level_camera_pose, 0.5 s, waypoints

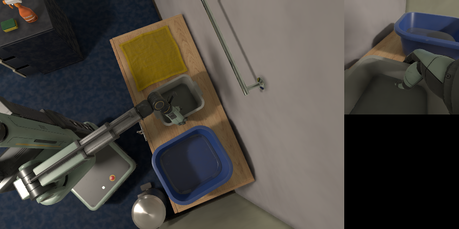R 65 1259 217, 35 88 32, 47 13 -87, 35, tips 15 22 124, 21 72 125, 4 72 125, -12 72 122. Camera 1335, 0 99 16, 100 0 0
R516815304535588532547513413035t500500500i500500500m500500500r500500500

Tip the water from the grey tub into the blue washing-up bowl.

R515815306527585545545530416034
